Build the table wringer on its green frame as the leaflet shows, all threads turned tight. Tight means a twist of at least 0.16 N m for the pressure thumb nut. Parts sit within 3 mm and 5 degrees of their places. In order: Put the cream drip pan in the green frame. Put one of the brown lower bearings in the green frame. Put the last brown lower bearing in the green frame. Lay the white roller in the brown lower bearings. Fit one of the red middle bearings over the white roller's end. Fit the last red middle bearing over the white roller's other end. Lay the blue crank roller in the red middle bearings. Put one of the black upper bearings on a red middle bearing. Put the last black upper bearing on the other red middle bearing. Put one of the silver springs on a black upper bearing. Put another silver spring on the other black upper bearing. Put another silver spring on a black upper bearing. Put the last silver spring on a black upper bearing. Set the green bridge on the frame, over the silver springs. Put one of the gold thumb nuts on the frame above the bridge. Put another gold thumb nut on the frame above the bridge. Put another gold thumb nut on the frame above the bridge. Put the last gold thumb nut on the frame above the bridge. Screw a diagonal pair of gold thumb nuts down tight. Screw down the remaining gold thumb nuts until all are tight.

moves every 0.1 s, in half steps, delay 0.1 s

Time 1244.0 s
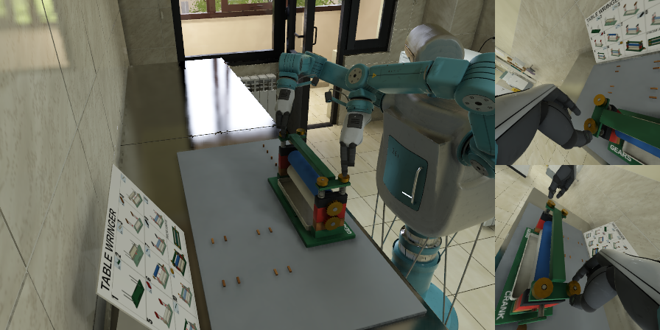C529 R530623523499600499465499406012t505528623i517566625m506545563e565593611 L563616454501600499531500595022t515479624i515428625m507457574e617554424

R498496504502494500500t500497500i500500499
R500492502t500497500i500500499
R500480500t504494501i500504500m500499504
R500462500t507495501i499505500m500498507
R500462500t507497501i498504500m500498507e504478494
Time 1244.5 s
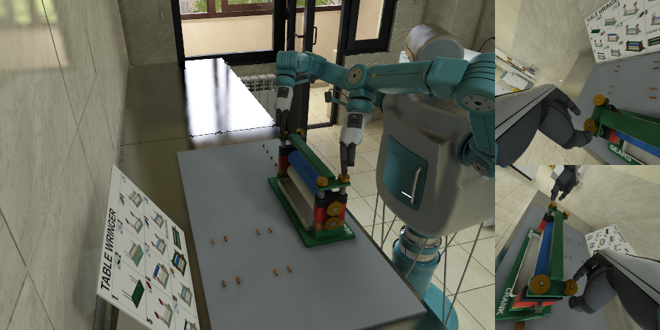C529 R530621524499600499469499405018t506524623i517569625m506544564e565592610 L563616454501600499531500595022t515479624i515428625m507457574e617554424

Rt505499500i498501500m500500506
R500496500t504500500m500501504
Rm500501503
hold
L500508500
